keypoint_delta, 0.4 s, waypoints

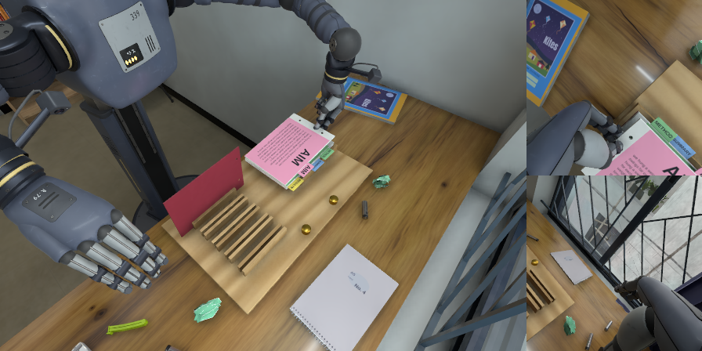R -198 365 166, 16 98 -8, 89 -18 -42, 96, tips 15 -12 123, 21 106 124, 4 106 125, -13 107 122, -28 104 102. L 142 552 614, -56 71 -43, -54 -71 -46, 0, tips 15 -42 123, 26 -56 127, 6 -54 127, -10 -43 56, -22 -42 51. Camera 630, -2 78 62, 100 3 0

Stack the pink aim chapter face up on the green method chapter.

R500500500 L501511504500495495499496495t506462477i490530485m498523485r500500500l500500500
